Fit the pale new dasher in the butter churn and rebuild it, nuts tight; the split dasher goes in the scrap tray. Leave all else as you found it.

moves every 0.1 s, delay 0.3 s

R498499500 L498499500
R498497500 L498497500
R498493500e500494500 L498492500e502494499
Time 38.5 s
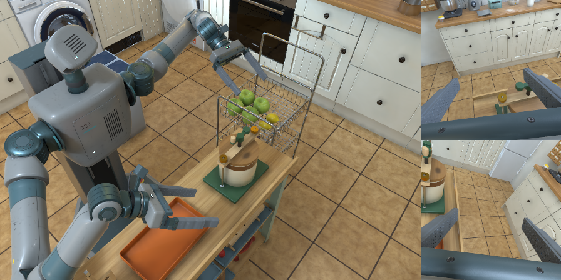C548 R497691362583550525544468416128e387715316 L538681479559544432425497433128e483684601

R499486500e500488500 L499485500e502487499
R499478500e500480500 L499478500e502479499
R499472500e501474500 L498471500e503475498
R498467500e502470500 L498467500e506475497
R498466500e502470500 L498466500e505473497
R498470500e501472500 L499470500e503473498
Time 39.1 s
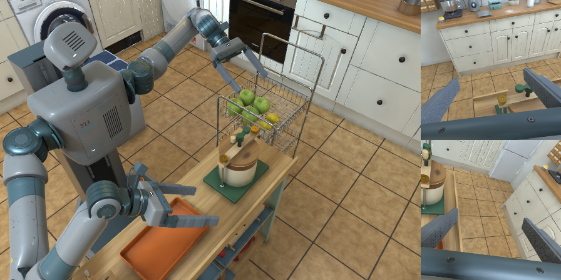C548 R497686362583550525544468416128e387709316 L538676479559544432425497433128e483679601

R499474500e500475500 L499473500e502474499
R499474500e500476500 L498474500e502474499
R498471500e501473500 L498471500e503473499
R498471500e500474500 L498471500e502472499
R498472500e500474500 L498471500e501472499
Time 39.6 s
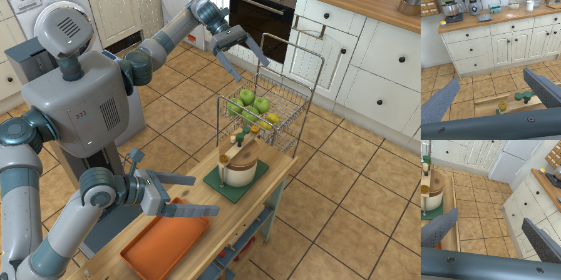C548 R497673362583550525544468416128e387698316 L538663479559544432425497433128e484668600

R498474499e500476500 L498474500e501474499
R499475499e500476500 L499474500e502476499
R499475500e500476500 L499475500e502476499
R499474500e500475500 L499474500e502475499
R498473500e500475500 L498473500e502474499
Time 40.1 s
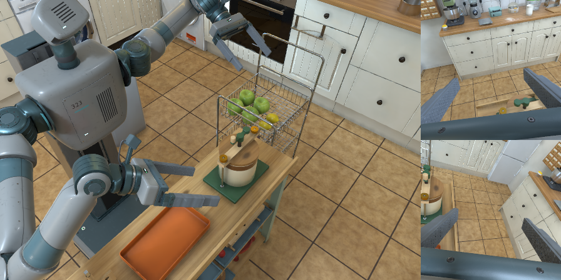C548 R497663362583550525544468416128e387687316 L538653479559544432425497433128e484657600

R498473500e500475500 L498472500e502474499
R498475500e500477500 L498474500e501474499
R498480500e499481501 L498480499e499476501
R498487500e498487501 L498487500e497482501
hold
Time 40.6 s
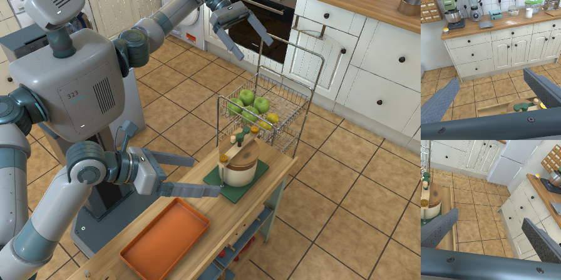C548 R497652362583550525544468416128e387676316 L538641479559544432425497434128e484647600

L498497500
hold
hold
hold
hold
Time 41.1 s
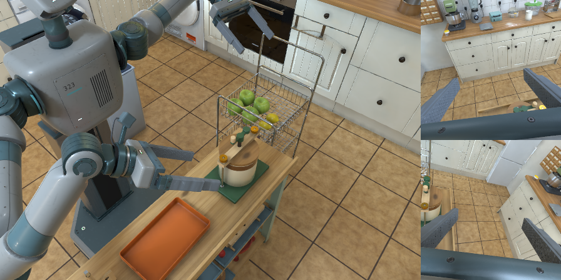C548 R497649362583550525544468416128e386673316 L538639479559544432425497433128e483642601

B499501500
B496508500
B491520500
B485532500
B480543500
